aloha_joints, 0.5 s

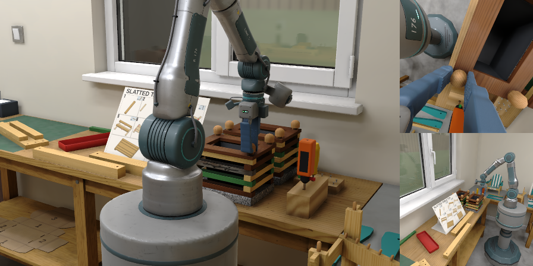R joints 24 10 129 0 41 81, 385 -157 186, 0 0 -100, 97 -26 0, 29. Torso joints 133. Base. Camera -1130 -325 647, 94 21 -27, 21 -98 0
[0.415, 0.175, 2.251, -0.007, 0.714, 1.421, 0.33, 0.133, 0.000, 0.000, 0.000]

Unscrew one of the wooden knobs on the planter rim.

[0.390, 0.153, 2.275, 0.006, 0.718, 0.258, 0.22, 0.133, 0.000, 0.000, 0.000]
